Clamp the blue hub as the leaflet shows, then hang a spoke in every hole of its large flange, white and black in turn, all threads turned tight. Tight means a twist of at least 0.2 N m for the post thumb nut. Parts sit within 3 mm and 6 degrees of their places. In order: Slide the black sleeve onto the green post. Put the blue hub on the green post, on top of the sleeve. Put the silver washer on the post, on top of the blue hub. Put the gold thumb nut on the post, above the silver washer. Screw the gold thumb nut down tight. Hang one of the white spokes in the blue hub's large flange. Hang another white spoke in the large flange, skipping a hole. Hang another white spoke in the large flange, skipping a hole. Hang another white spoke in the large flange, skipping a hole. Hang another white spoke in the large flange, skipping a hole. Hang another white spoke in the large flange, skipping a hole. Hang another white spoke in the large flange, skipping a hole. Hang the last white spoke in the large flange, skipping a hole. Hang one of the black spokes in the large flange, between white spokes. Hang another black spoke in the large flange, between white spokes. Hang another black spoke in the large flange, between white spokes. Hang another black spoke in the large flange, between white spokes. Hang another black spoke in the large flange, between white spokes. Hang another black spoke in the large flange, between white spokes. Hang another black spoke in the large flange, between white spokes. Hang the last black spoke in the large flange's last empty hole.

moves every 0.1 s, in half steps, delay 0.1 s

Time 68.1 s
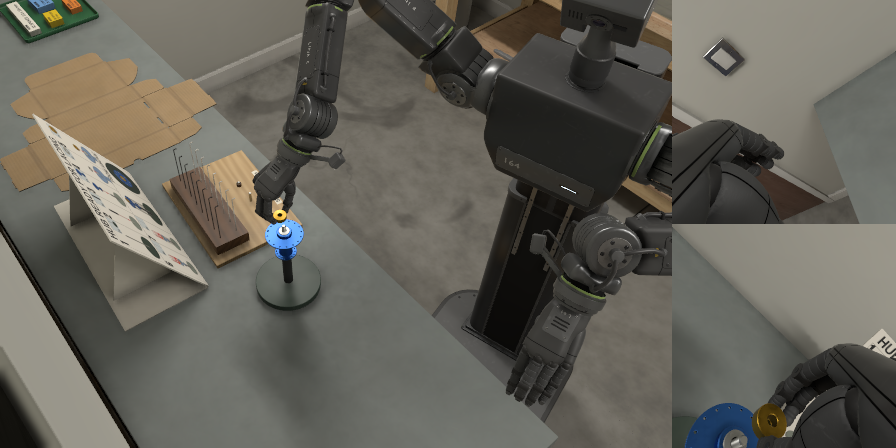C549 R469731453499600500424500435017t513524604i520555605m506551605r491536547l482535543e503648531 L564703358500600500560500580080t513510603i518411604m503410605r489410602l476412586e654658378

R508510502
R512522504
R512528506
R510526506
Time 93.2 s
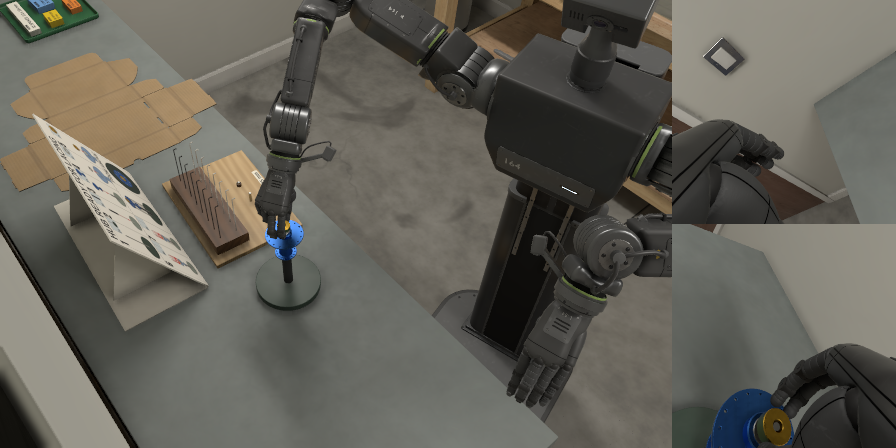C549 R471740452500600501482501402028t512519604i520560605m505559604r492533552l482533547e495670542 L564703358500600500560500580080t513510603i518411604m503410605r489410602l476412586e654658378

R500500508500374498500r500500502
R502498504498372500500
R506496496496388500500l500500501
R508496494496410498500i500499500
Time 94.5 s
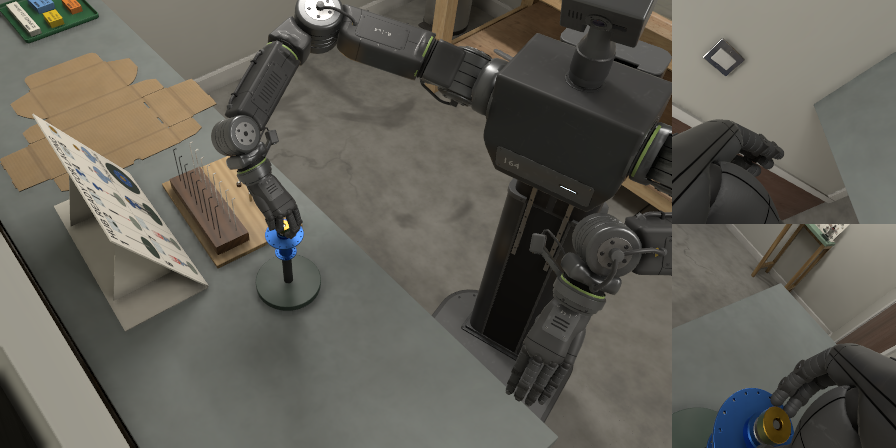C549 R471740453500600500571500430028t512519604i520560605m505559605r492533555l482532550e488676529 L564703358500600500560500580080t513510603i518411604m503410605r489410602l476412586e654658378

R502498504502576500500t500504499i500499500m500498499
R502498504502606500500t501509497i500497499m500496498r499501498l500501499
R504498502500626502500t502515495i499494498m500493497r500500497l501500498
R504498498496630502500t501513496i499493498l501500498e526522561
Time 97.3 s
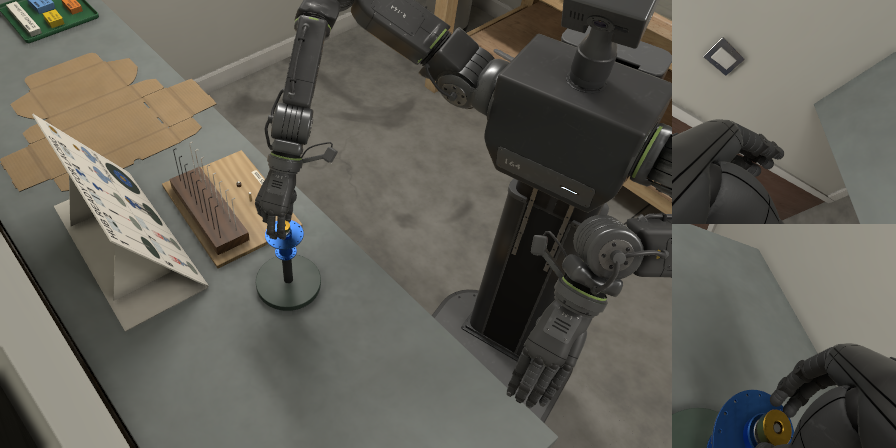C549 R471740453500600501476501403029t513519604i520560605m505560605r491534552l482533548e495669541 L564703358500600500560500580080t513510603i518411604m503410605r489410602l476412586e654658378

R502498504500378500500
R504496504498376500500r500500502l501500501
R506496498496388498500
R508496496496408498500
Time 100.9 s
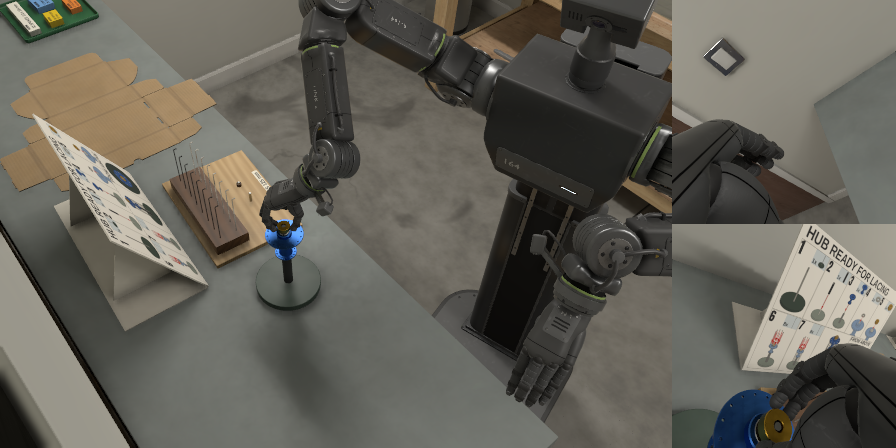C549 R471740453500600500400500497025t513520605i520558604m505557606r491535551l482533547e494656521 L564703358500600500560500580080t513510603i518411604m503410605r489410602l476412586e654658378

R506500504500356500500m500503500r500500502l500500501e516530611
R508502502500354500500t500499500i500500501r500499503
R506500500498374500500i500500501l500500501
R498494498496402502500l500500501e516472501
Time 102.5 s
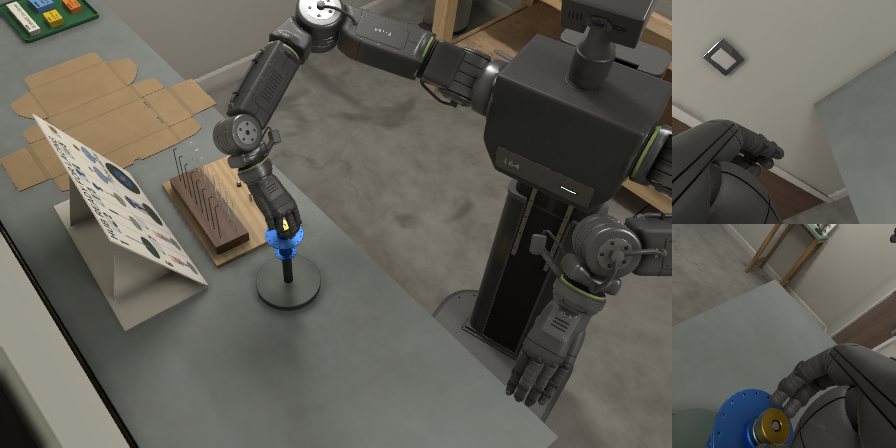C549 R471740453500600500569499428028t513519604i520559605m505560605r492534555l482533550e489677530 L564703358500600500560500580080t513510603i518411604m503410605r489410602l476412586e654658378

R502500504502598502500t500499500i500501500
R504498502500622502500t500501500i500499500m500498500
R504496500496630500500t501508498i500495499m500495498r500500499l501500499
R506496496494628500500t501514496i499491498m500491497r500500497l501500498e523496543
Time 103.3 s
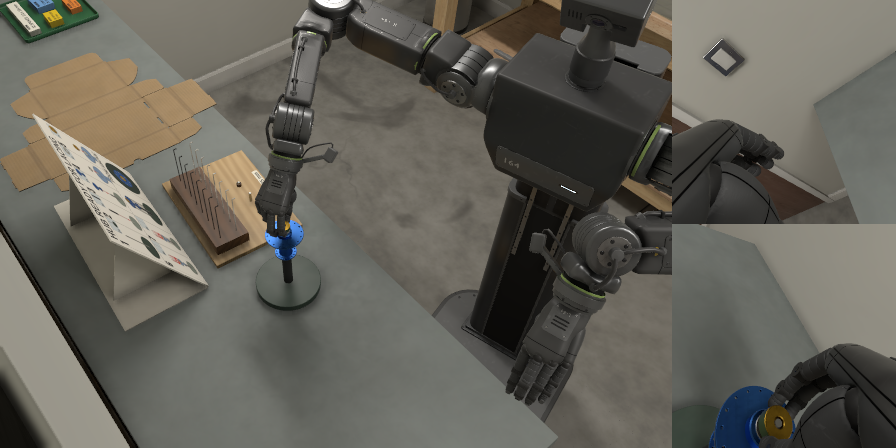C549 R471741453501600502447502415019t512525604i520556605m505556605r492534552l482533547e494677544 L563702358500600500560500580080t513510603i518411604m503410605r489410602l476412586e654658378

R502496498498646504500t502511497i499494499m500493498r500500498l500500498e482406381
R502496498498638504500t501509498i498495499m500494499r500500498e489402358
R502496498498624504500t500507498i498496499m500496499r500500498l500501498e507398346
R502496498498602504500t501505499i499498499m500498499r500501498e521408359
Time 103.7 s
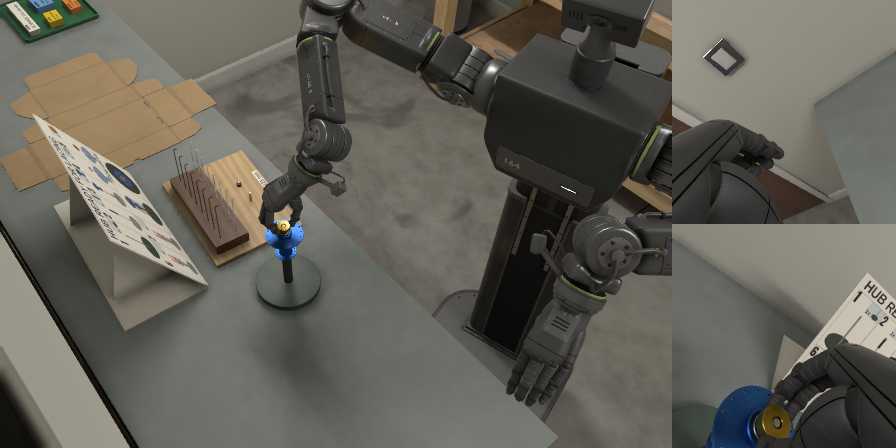C549 R472740453501600501402501482019t513524604i520556605m505555606r492534550l482533545e492661524 L564703358500600500560500580080t513510603i518411604m503410605r489410602l476412586e654658378

R502496500500578502500t501503499i500499499m500499499r500501499e524432387
R502496500500542502500t501502500i500499500m500499500r500500501l500499501
R502498502500506500500t501500500i500501500m500499500l500499501
R500498502500464500500t501499500i500501500m500501500
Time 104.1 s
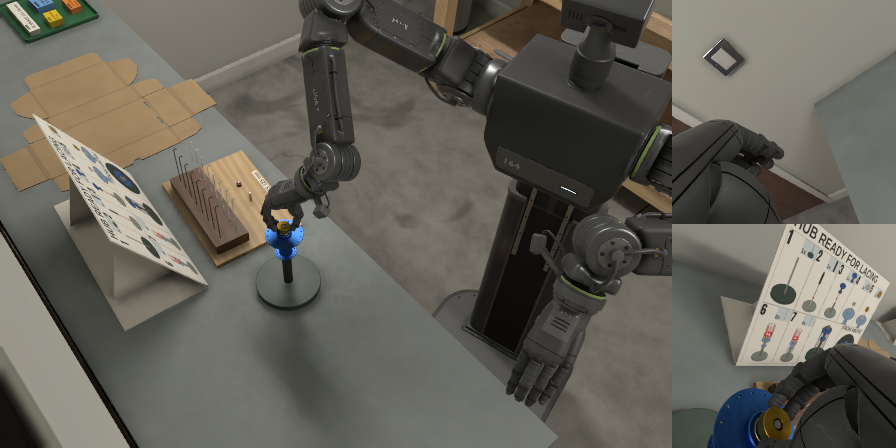C549 R471740453499600500402500522021t512523604i520556605m505557606r492534549l482534544e495653511 L564703358500600500560500580080t513510603i518411604m503410605r489410602l476412586e654658378

R500498504500426500500t501498500i500502500
R500498502500392500500t500498500i500503500m500502500
R502498502500370500500t500497500i500504500m500503500e506534618
R504500502500356500500
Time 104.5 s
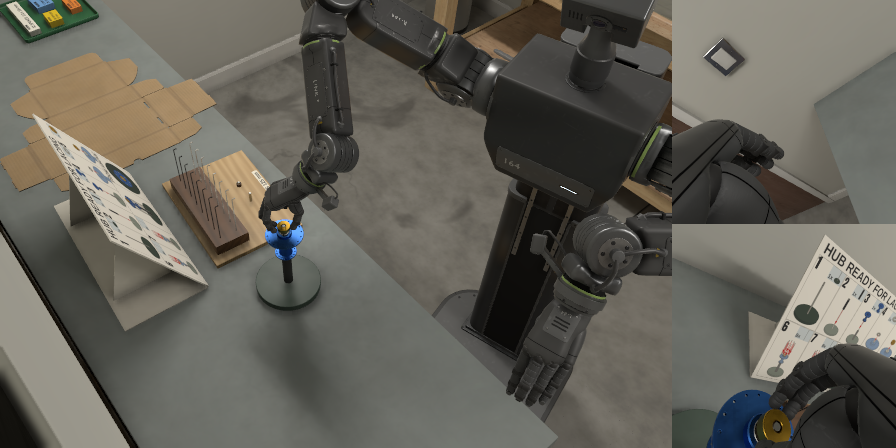C549 R471740453500600500402500479026t513520604i520559605m505558606r492534550l482533545e495656525 L564703358500600500560500580080t513510603i518411604m503410605r489410602l476412586e654658378

R506502502500356498500e526486559
R506500502498378500500m500501500r500500502l500500501
R498494500496408502500r500499502l501499502e523458485
R494490498496430504500r500500502l501499502
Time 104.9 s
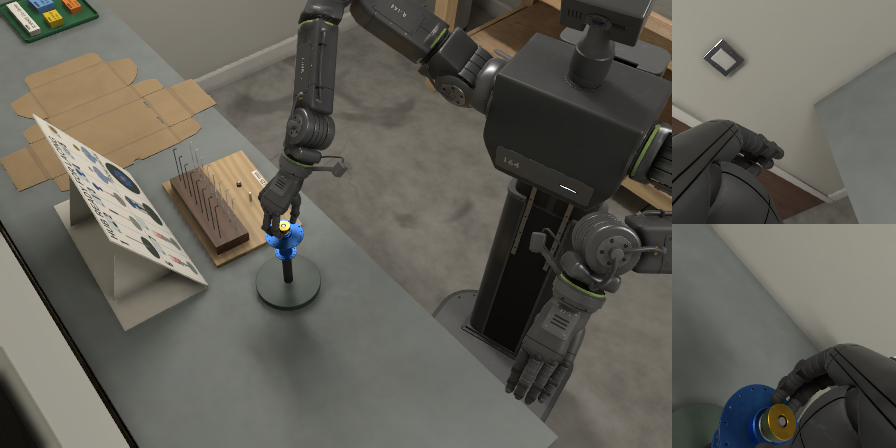C549 R472741453502600502440503420030t513519604i520561605m505560606r492534550l482533545e498655532 L564702359500600500560500580080t513510603i518411604m503410605r489410602l476412586e654658378

R494492498496438504500r500500502l501499502
R500496502498432502500r500500502
R502498504498410500500l500500502
R502500504500388498500r500500502
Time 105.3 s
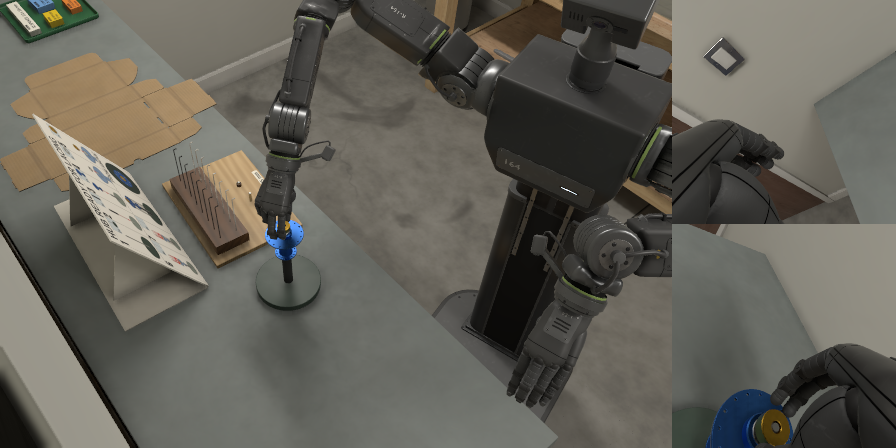C549 R471740453499600501482501402030t513518604i520561605m505561606r492533553l483532548e495670542 L564702358500600500560500580080t513510603i518411604m503410605r489410602l476412586e654658378

R502500504500378498500
R504498502498378498500l500500501
R506496496496396498500
R506496496496418500500
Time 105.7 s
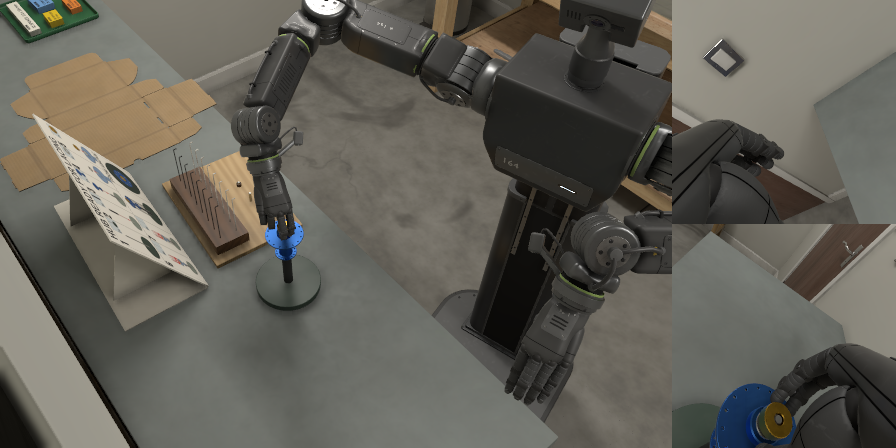C549 R471741454500600502540502409030t513518604i520561605m505561606r492533555l482532549e491678538 L563703358500600500560500580080t513510603i518411604m503410605r489410602l476412586e654658378

R506496498498448500500l500501501
R504498500r500500501
hold
hold
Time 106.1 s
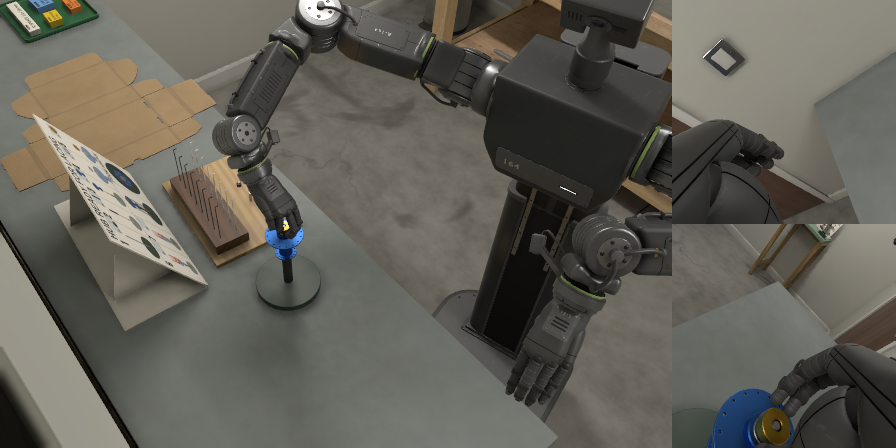C549 R471740453500600500572500430030t513518604i520561605m505561606r492533555l482533550e488676529 L564703358500600500560500580080t513510603i518411604m503410605r489410602l476412586e654658378

hold
R504498500500508500500t500501500i500498500m500497499
R504498502500518500500t500504500i500496500m500495499
R502498502500546500500i500496500
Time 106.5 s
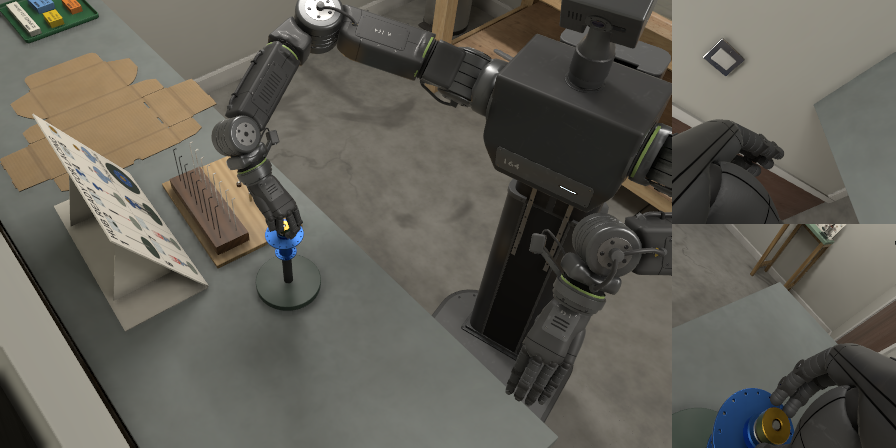C549 R471740453500600500569500428027t513520604i520559605m505558605r492533556l482533550e489677530 L564703358500600500560500580080t513510603i518411604m503410605r489410602l476412586e654658378

R502498504500576502500t500502500i500499500m500499500e518508559
R502498504500610502500t500507498i499497499m500497499r500501498l500500499
R504498502498626502500t501512497i499494499m500494498r500500497l500500498
R506496498496620500500t501514496i499492498m500492497l501500498e529460539
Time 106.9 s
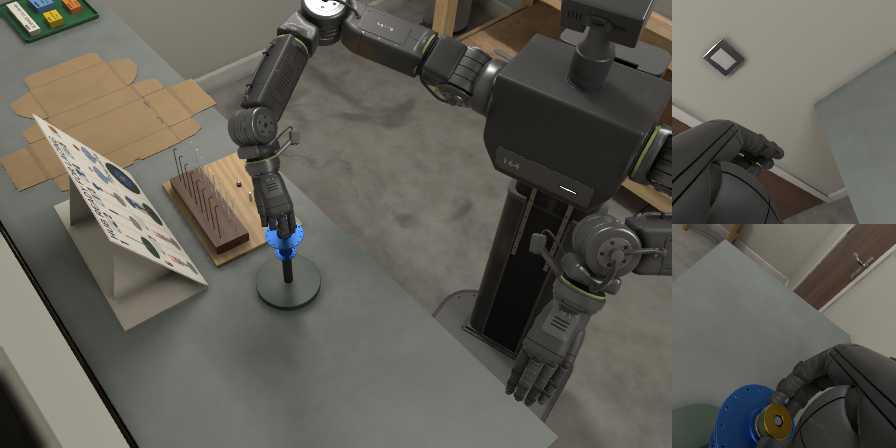C549 R471741454499600502521502402019t513525603i520558605m505557605r492534554l482533549e492678541 L564702358500600500560500580080t513510603i518411604m503410605r489410602l476412586e654658378

R504496496494602500500r500500498l501500498
R502496498496588500500t502513496i499493498m499493498r500500498l501500498
R506496500498582500500t502514496r500500498l500500498e528378441
R508498498500584498500t502513496i499494499m500495499r500500498l500500498e511444466
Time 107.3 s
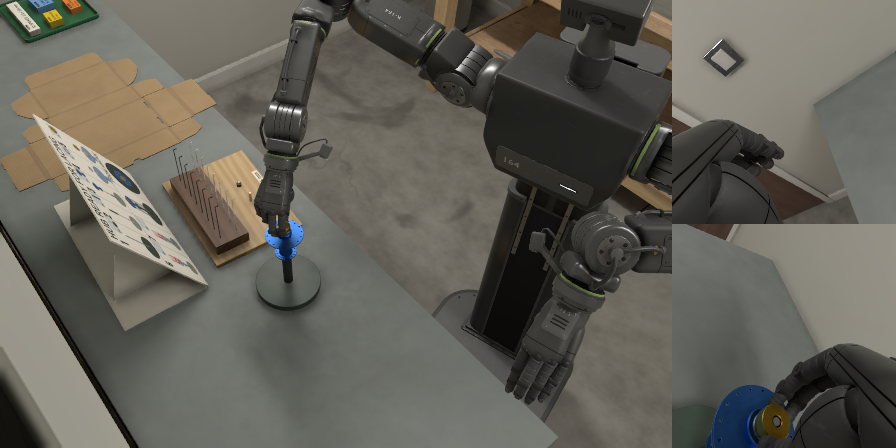C549 R471741453499600501465500406018t513525604i520556605m505554604r492533552l483533547e497661538 L564702358500600500560500580080t513510603i518411604m503410605r489410602l476412586e654658378

R506498498498590498500t501511497i499495499m500496499r500500498l500500498e494502490
R502496500498600500500t503509498i499496500m500496499r500500498
R500496502498618502500t505507499i499498500m500497499r500500498l500500498
R500496500500632504500t505505499m500498499r500501498l500501498e477486411
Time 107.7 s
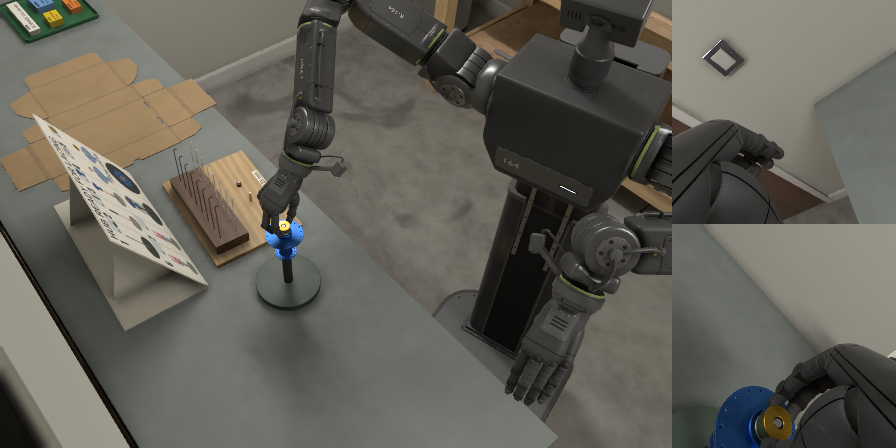C549 R471741453501600501426502432018t511525604i520556605m505555605r492533549l482533545e497661536 L563702359500600500560500580080t513510603i518411604m503410605r489410602l476412586e654658378

R502496498500634504500t503503499i500498499r499501499l500501499
R502498496500622504500t501502499i500499499m501500500r499502500l500501500e494460374
R502498498500600502500t501502500r500501502l500500502e506456382
R502498500500574502500t501502500r500500501l500500501
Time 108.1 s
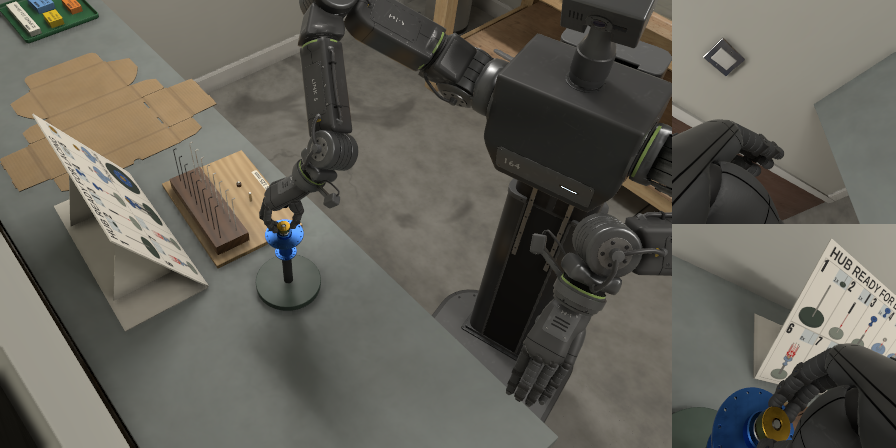C549 R471740453500600500400500506021t512522604i520556605m505555605r492535549l482534544e494655516 L564703358500600500560500580080t513510603i518411604m503410605r489410602l476412586e654658378

R502498500500540500500t501501500m499500500r500499500
R502498502502504500500t501501500i500501501l500500499
R502498504502460500500t500499500i500502501m499500500r500500499e501504532
R502498504500422500500t500498500i500503501m500501500r500500499
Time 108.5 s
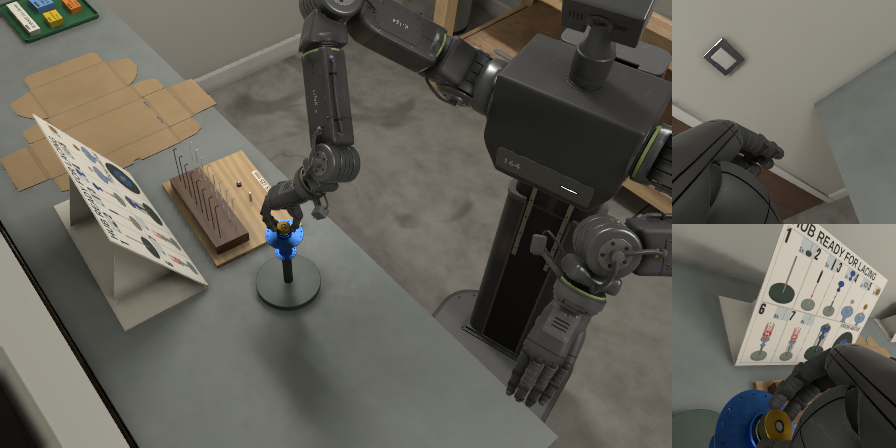C549 R471740453500600500401500515022t513521604i520557605m505556605r492534549l482534544e495653512 L564703358500600500560500580080t513510603i518411604m503410605r489410602l476412586e654658378

R502498504500390500500t500497500i500503500m500502500e502524604
R502498504500368500500m500503500
R504500504500356500500r500500501l500500501e519518601
R506502502500356500500i500501500m500502500l501499503
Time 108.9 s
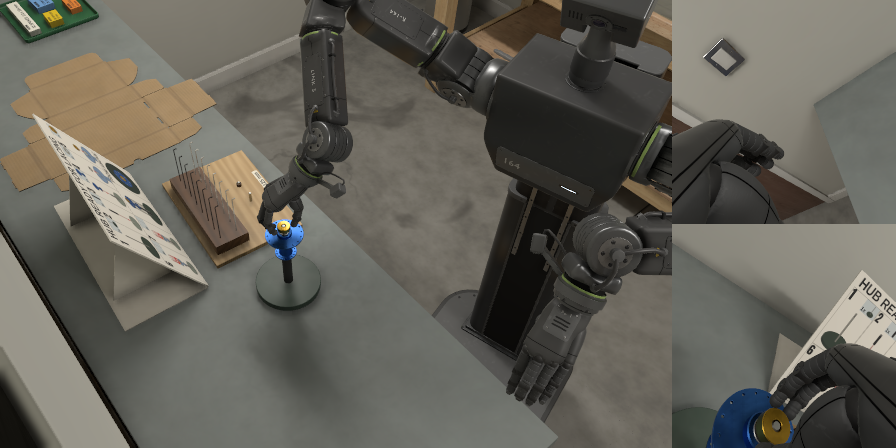C549 R471741453501600501415501448028t513519604i520560605m505559605r492534548l482534544e496657530 L564702358500600500560500580080t513510603i518411604m503410605r489410602l476412586e654658378

R504498500498382500500r500500504l500500503
R498494498496412502500m501501500l500500503e521454479
R494490498496436504500l500500502
R496492498496444504500r500500502
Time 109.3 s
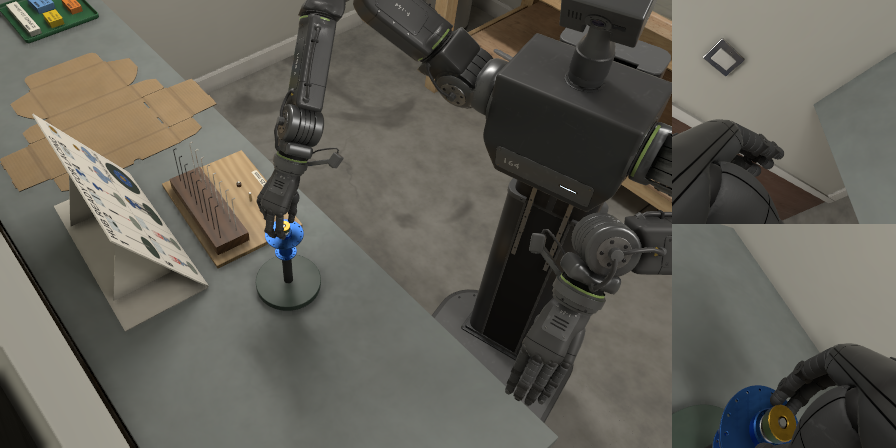C549 R472741453500600501459501409029t513519604i520560606m505560605r492534552l482534548e500652531 L564703358500600500560500580080t513510603i518411604m503410605r489410602l476412586e654658378

R500496502498442502500l500500501
R502500504500422500500r500500502
R502500504500396500500r500500502l500500501
R502500504500380498500
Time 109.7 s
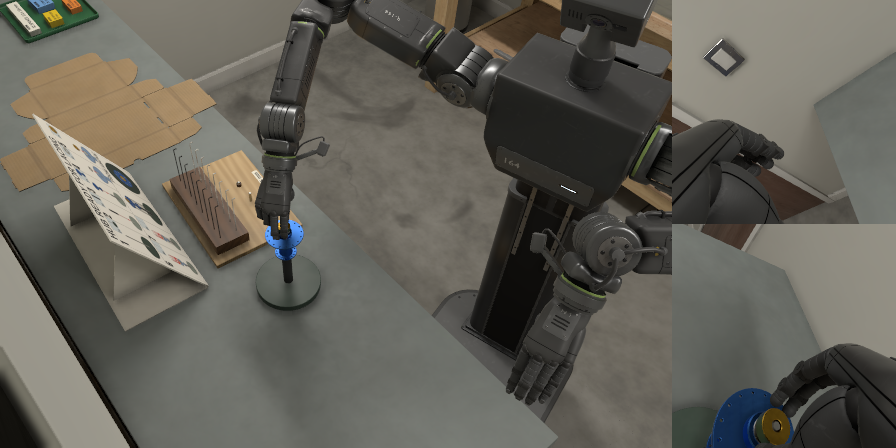C549 R471740453499600501492501400029t513519604i520560606m506560605r492534554l482534549e496668541 L564702359500600500560500580080t513510603i518411604m503410605r489410602l476412586e654658378

R502498502498376498500l501499501
R504496498496390498500
R506496496496410500500i500499500m500499500
R506496498498444500500t500501500
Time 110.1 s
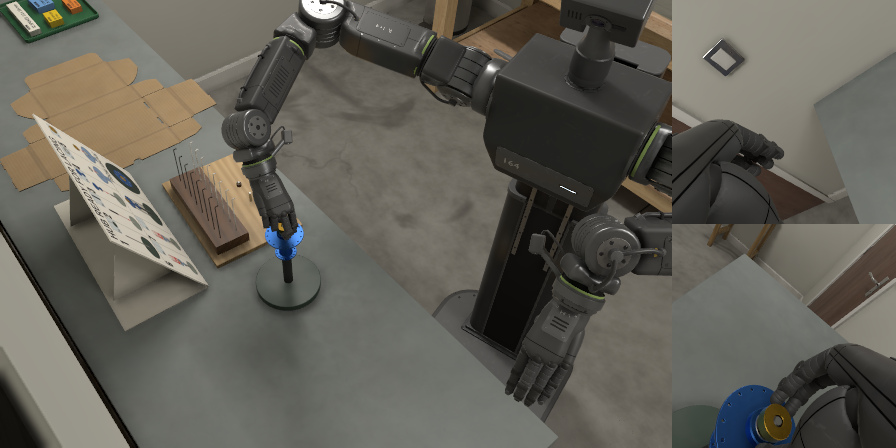C549 R471740453500600501556501417029t513519604i520560606m506560605r492534555l482533550e490678535 L563703358500600500560500580080t513510603i518411604m503410605r489410602l476412586e654658378

R506498500498478500500t500506499i500496499m500497499
R504498502500522500500t500503500i500497500m500497500
R502500502500560500500t500503500i500498500m500499500
R502498504502596502500t501508498i500497499m500497499r500500499l500500499e524512569
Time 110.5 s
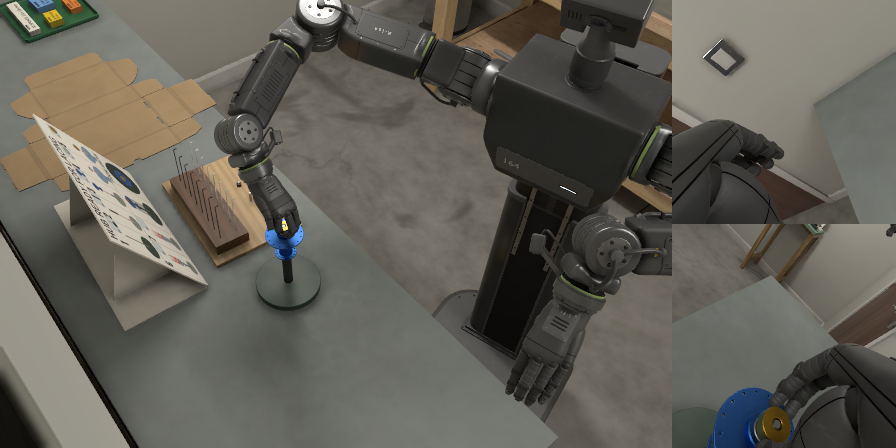C549 R471740453500600500559500419023t513522604i520557605m506557605r492534555l482533550e489677533 L564703358500600500560500580080t513510603i518411604m503410605r489410602l476412586e654658378

R504498502500622502500t501515496i499492498m499493498r500500497l500500498
R504496498498624500500t501514496i499491498m499492498l501500498e530472551
R504496496494608500500m499491497l501500498
R502496498496590500500t501513496r500500498l501500498
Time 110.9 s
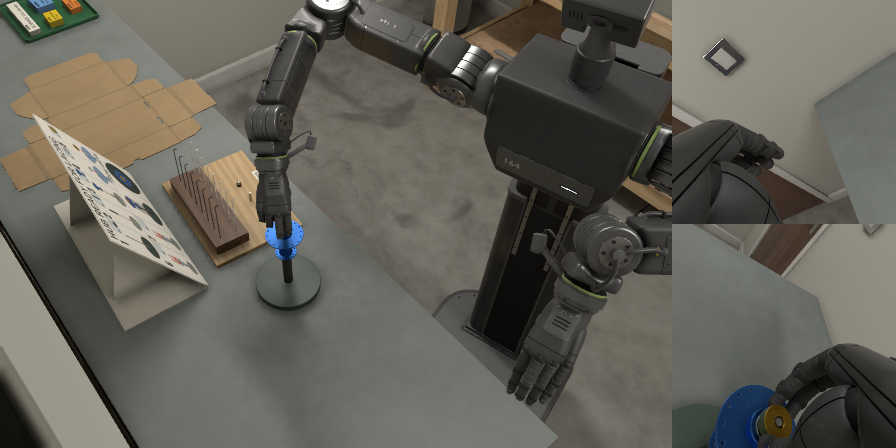C549 R471741453500600501495501400018t513525604i520555605m505556605r492534552l483533548e494674543 L564702359500600500560500580080t513510603i518411604m503410605r489410602l476412586e654658378

R502496500498580500500t501512497i499494499m500494498r500500498l500500498
R506498500500578498500t500509498i499496499m500497499r500500498l500500498e522406449
R506498500500582498500t499507498i499497499m501498499r500500498l500500498e503478480
R504498500498588500500t500504499i499498499m501499500r500500498
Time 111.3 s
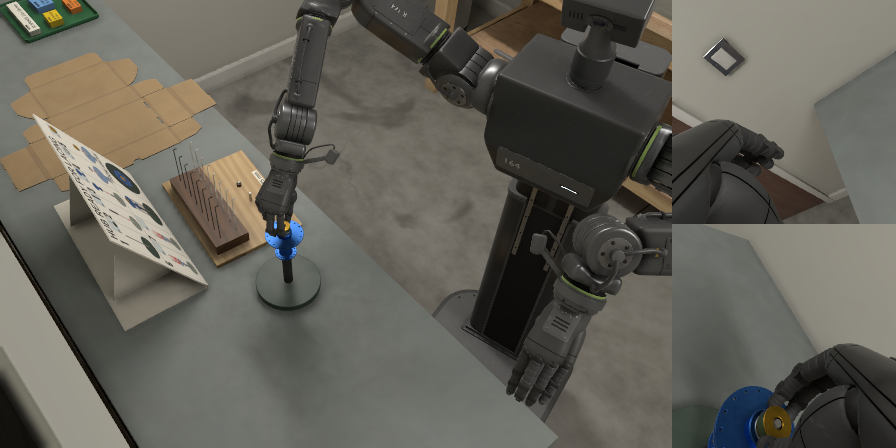C549 R472741453500600502456502410019t512524604i520555605m505556605r492534550l482533546e498658536 L564703358500600500560500580080t513510603i518411604m503410605r489410602l476412586e654658378

R500496502496602502500t502502500i499500500r500501499l500501499
R498496502498622504500l500501500e476504441
R500496500498634504500
R500498498500632504500i500497499r499501501l500500501
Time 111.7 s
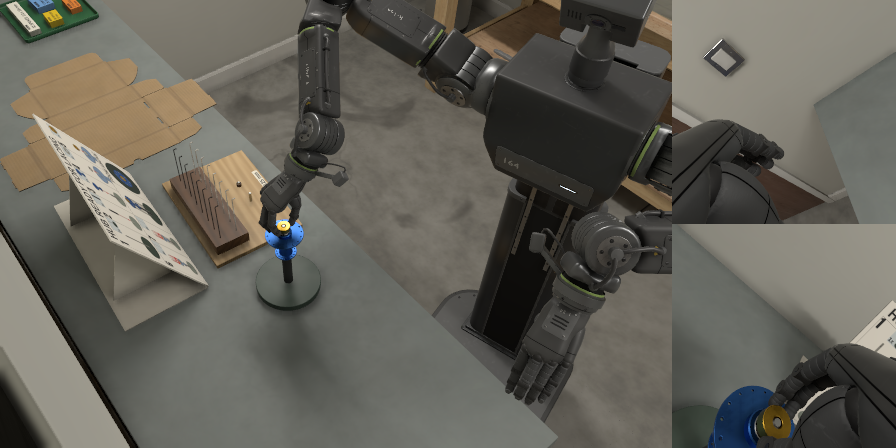C549 R471740454501600501408501462021t513523604i520557605m506555605r492534549l482534545e495660529 L564702359500600500560500580080t513510603i518411604m503410605r489410602l476412586e654658378

R504498496498616502500t500502499i500498499l500500501
R504498498500592502500t502502500m500501500r500500502l500500502e506464392
R504498500500566500500t503502499i500501500e515462412
R502498500500538500500t504504499m500499499r500499502
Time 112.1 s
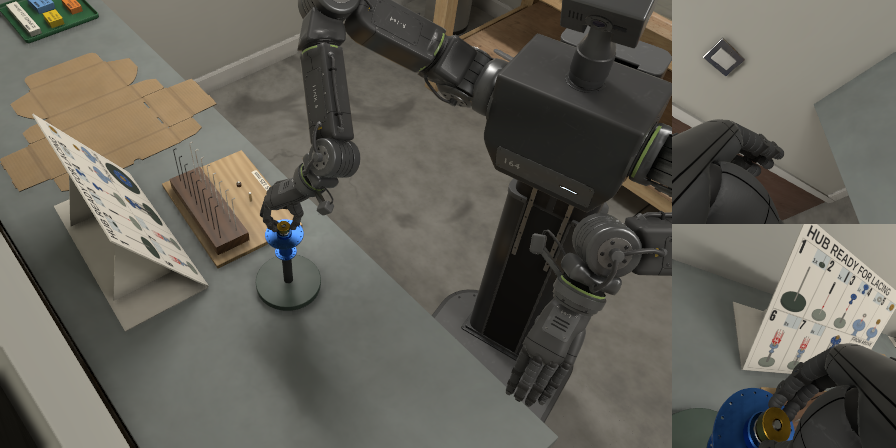C549 R471740453500600500402500519022t511522604i520556605m506556605r492535551l482534546e495654512 L564703358500600500560500580080t513510603i518411604m503410605r489410602l476412586e654658378

Rt504507498i500499500r499500500
Rt502509498i500496499m499497499r500501498l500500499
Rt500505499i500497500r500500498l500500498
Rt500507499i499497500m500496499r500500498
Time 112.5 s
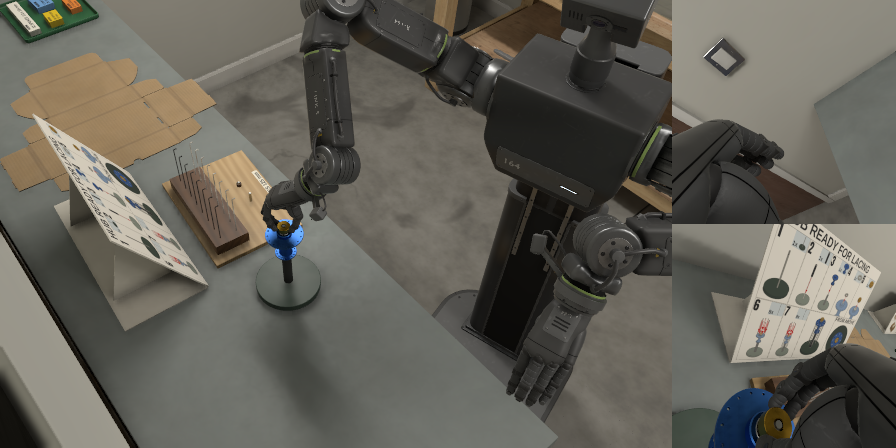C549 R472740453500600500404500526019t514524604i520555605m505556605r491535550l482534546e496652509 L564703358500600500560500580080t513510603i518411604m503410605r489410602l476412586e654658378

Rt500509498i499496499m500496499r500501498l501501498
Rr500501498
Rt500506498i500498499m500497499
R500500504t499504499i500499500m500498500l500500499
Rl500500501
Rr500500501
Rm500499499
Rt499504499r500500501
Rt499503500i500501500r500500501l500499501
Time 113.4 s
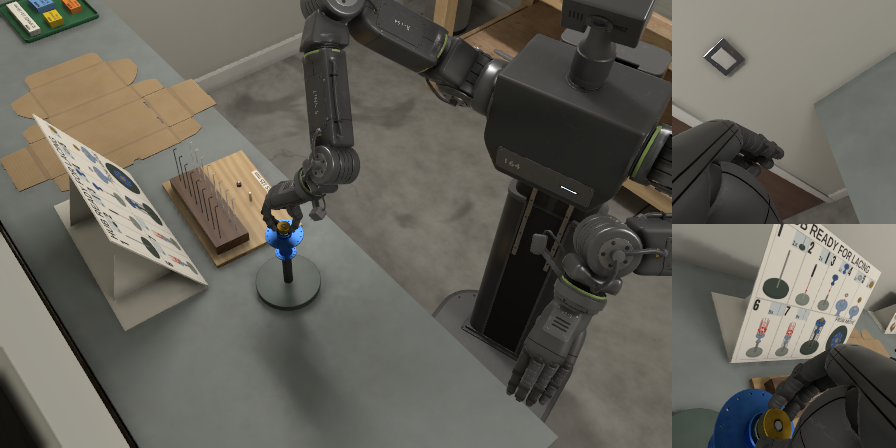C549 R471740453500600500404500526021t514523604i520555605m505556605r492535549l482534545e496652509 L564703358500600500560500580080t513510603i518411604m503410605r489410602l476412586e654658378

Rt499502500i500501500m500499500
R502498504500494500500t500501500i500499500m500500501
R502498502500484500500t500500499i500499500m500501500r500500499l500501499
R500500502500456500500t500499500i500501500
R500500502500426500500t500498500i500502500m500502500
R500498504500394500500t499498500i500503500m500503500
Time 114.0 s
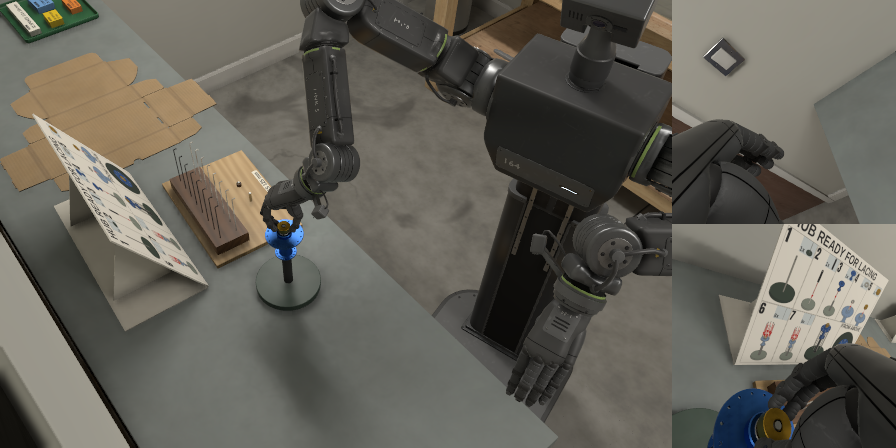C549 R471741453500600500401500512023t514521604i520556605m505557605r492535549l482535544e495653515 L564703358500600500560500580080t513510603i518411604m503410605r489410602l476412586e654658378

R502498504500372500500t499498500i500503500m500503500e506530616
R504500504500358500500e516520605
R506500502500354500500i500502500r500500502l501499502
R506498500498376502500m500501500l500499503e532450501
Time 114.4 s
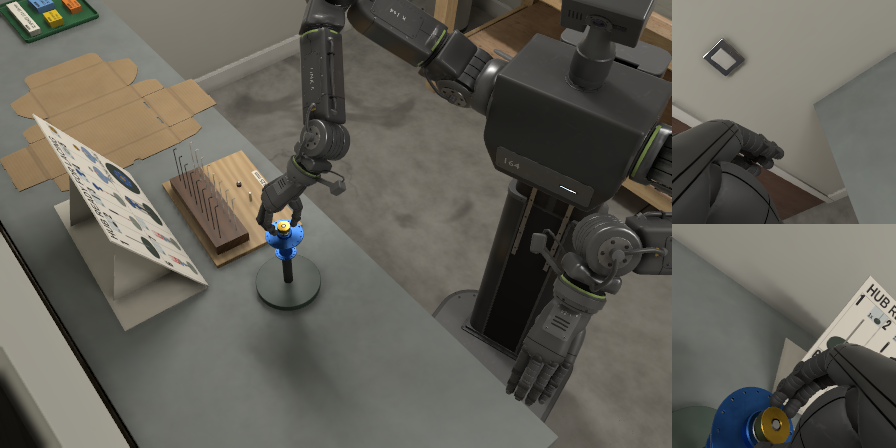C549 R471741453501600501413502452028t514519605i520559605m505560605r492535549l482535544e496657529 L564702358500600500560500580080t513510603i518411604m503410605r489410602l476412586e654658378

R498492498496408504500t499499500r500498503e520464491
R494492498496434504500r500498503e493532532
R496494500496444502500r500499504l500500501e474598571
R500496502498446500500l500500501e467632579
